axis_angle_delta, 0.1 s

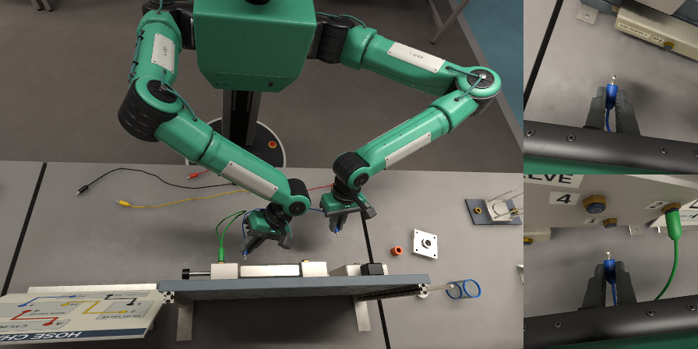R 659 -5 134, 42 -49 -76, -1 -84 54, 13. L 598 256 137, 42 8 -90, 18 -98 0, 13. Base. Camera 828 -72 939, -44 13 -89, 3 99 13

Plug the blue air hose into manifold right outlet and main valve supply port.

right position: 0.8 -0.3 -0.1; rotation: 0.04 -0.15 0.99 0.7; gripper: 0.0
left position: 0.0 0.0 0.0; rotation: -0.11 0.14 -0.98 0.5; gripper: 0.0
base: 0.0 0.0 0.0
